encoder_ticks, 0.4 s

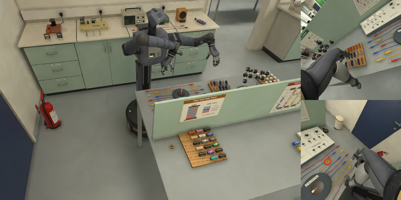R joints 130 2 -106 111 -64 97 5, 376 -3 246, 17 13 -98, 11 -99 -11, 40, tips 15 9 116, 15 84 117, 6 44 74, -10 40 66, -21 39 60. L joints -30 63 64 128 79 -92 13, 357 461 226, 0 0 -100, -100 0 0, 96, tips 15 12 123, 21 -106 124, 4 -106 125, -13 -107 122, -28 -104 102. Torso joints 712. Base. Camera 1514 -734 1238, -64 33 -70, 43 90 3
3523,2068,847,3305,1324,3154,2103,40,15,9,116,15,84,117,6,44,74,-10,40,66,-21,39,60,1703,2768,2772,3502,2941,1007,2198,96,15,12,123,21,-106,124,4,-106,125,-13,-107,122,-28,-104,102,712,0,0,2048

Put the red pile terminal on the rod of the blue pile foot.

3399,2014,803,3172,1268,3221,2249,40,15,9,117,15,85,117,6,44,74,-10,40,66,-21,39,60,1704,2769,2772,3501,2942,1006,2198,96,15,12,123,21,-106,124,4,-106,125,-13,-107,122,-28,-104,102,711,0,0,2048
